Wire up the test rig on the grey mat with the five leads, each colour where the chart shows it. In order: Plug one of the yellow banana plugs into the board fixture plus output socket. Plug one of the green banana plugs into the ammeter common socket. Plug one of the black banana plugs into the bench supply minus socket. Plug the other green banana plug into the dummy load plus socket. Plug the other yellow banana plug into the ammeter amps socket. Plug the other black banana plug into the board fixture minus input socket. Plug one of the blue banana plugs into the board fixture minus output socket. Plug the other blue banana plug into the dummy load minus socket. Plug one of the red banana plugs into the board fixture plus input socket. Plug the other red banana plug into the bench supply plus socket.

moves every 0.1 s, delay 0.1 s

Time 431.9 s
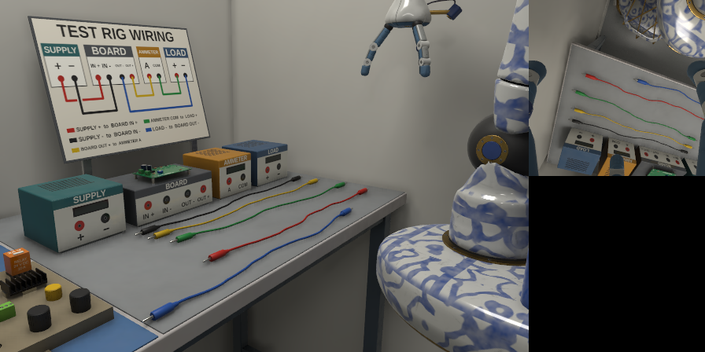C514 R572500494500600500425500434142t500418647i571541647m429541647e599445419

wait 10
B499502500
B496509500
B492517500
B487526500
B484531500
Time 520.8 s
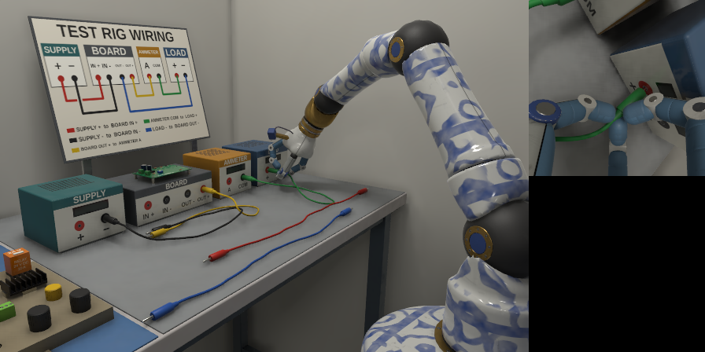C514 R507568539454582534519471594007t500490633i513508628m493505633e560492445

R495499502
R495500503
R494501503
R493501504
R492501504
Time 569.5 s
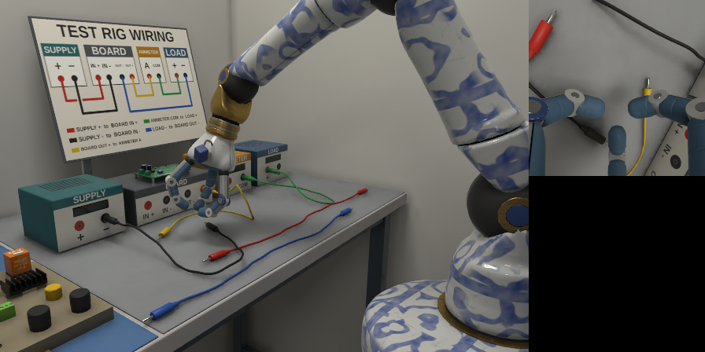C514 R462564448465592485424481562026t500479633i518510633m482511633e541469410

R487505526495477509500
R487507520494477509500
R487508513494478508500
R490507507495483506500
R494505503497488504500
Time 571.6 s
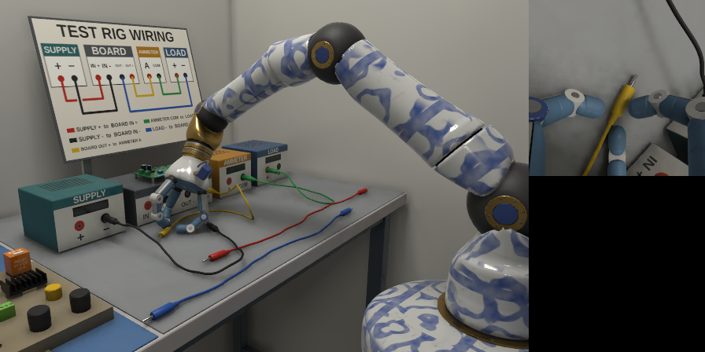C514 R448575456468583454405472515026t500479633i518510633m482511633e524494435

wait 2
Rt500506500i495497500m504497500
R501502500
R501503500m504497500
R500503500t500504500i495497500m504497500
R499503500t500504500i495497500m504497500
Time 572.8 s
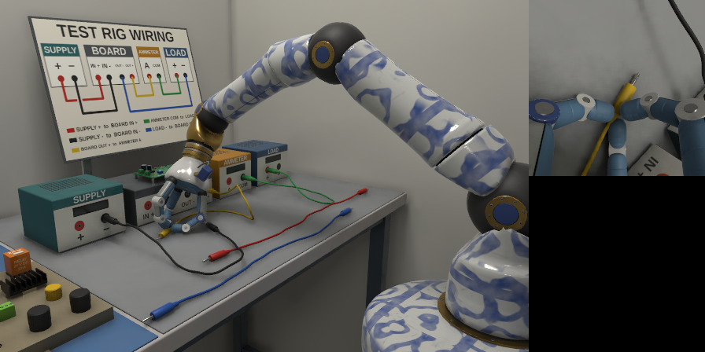C514 R449576456468583454405472515009t500489633i512506633m490507634e524494435

Rt500503497i493496496m506495496
Ri493497497
Rt500503498
R501497499
R502491499
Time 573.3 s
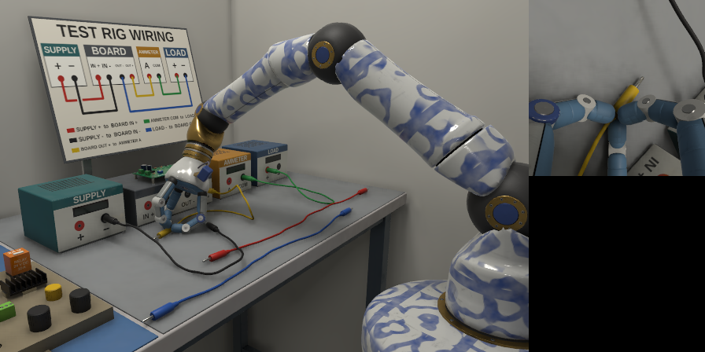C514 R448576456468583454405472515005t500489632i508505630m491506632e524494435

R503481498500504500500t500503498m505497496
R505471497500509500500t500504498i498498499m505496496
R509463497500515500500t500505497i497498498m506496495
R513459501499521500500i496498498m507495495
R520463509499524500500t500505497i496498498e528467476
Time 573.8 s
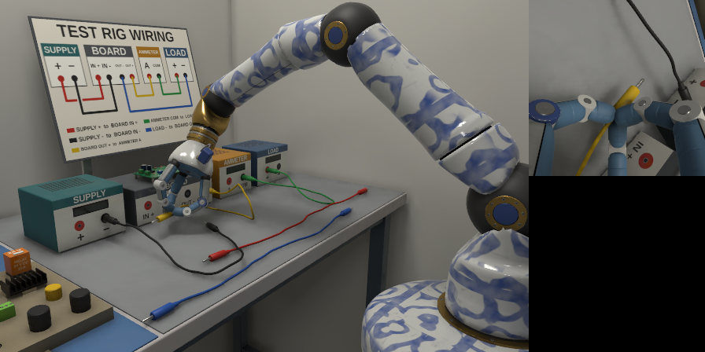C514 R451565455463583459408472527002t500490632i506503629m492506632e530485430

R526471517500524500500t500506497m508495495
R530482524500524500500t500507496i495497497m509494493
R533492530500525499500t500508495i494496496m510493492
R534498532499525499500i493496495m511492491
R534499532500524500500
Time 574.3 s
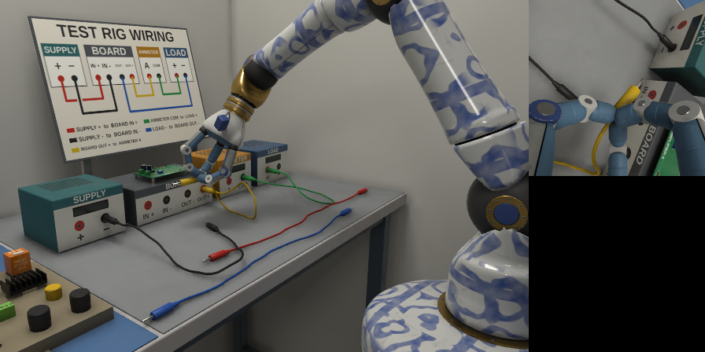C514 R464552465448583478429472564001t500490632i505503630m492506633e544471420

R533500532500524500500t500508494i493496495
R533500532500525500500
R533500532501525500500
R532500533501525500500
R528505534500525499500
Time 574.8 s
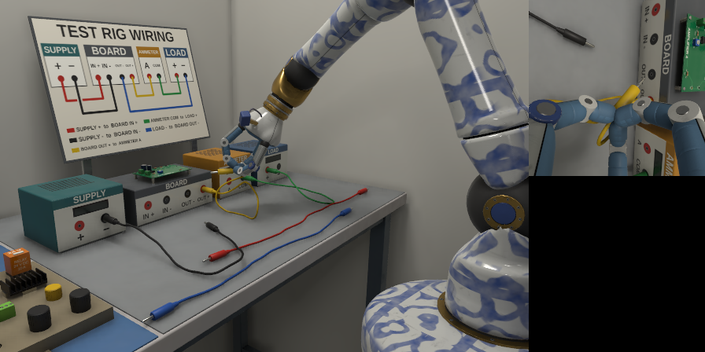C514 R481552482443582503464472589001t500490632i505503630m492506633e554466417

R522512536500525499500
R510520533501525500500
R498525528501525500500
R490526521501525500500
R487522514501523500500
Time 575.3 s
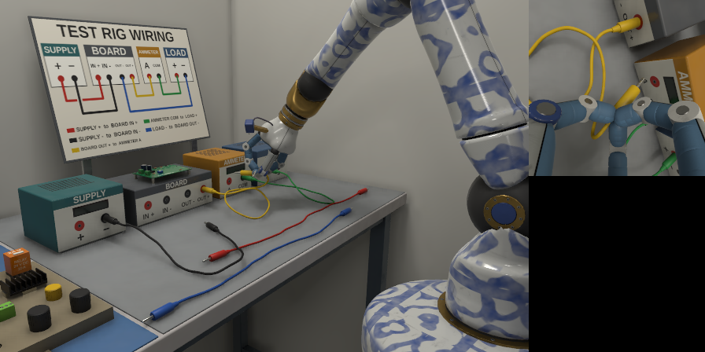C514 R490559500450582528507472596001t500490632i505503630m492506633e551468419

R488515508501519500500
R492509504501513500500
R496504501501507500500t500507495i494497496m510493492
Rt500506496i496498498m508494494
R499500500
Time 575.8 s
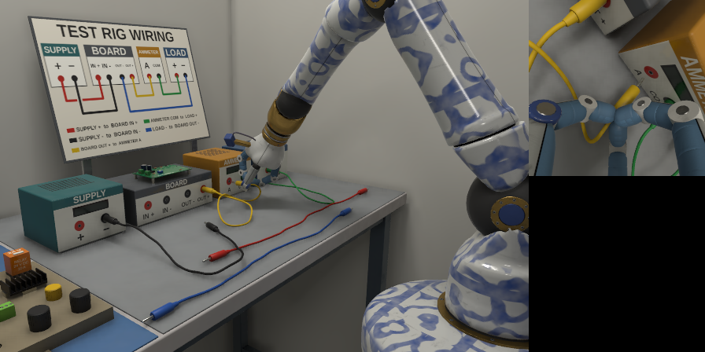C514 R486566505460582542534471589001t500490632i505503630m492506633e542472418

hold
hold
hold
hold
hold
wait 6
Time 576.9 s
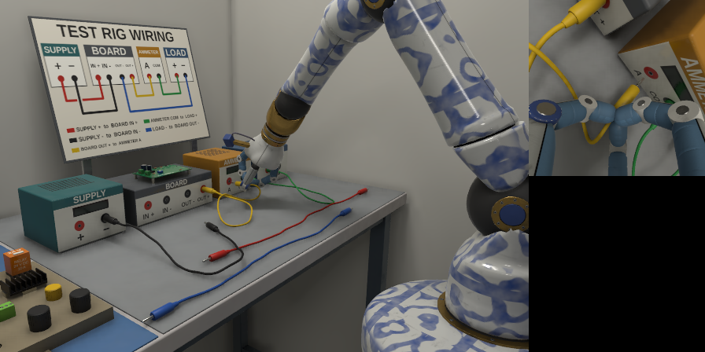C514 R486567505460582542534471589001t500490633i505503630m492506633e541472418

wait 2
R500499500500499501500
R499498501501499502500
R498497501502499502500
R498497501502499502500
R498499502
R499502504501500501500
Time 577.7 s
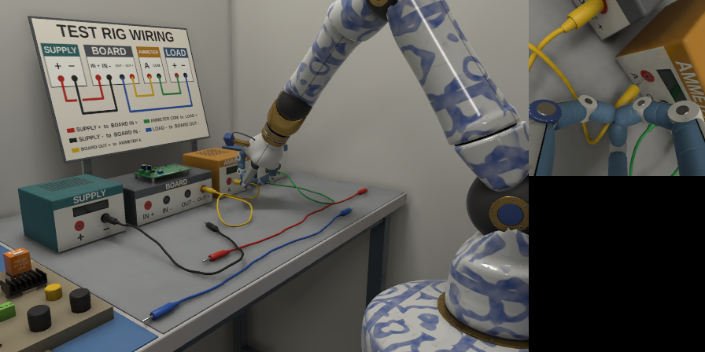C514 R485566505457580543534470589001t500490633i505503630m492506633e543471419

R498504504
R499503505
R499503505
R498503504
R497501503
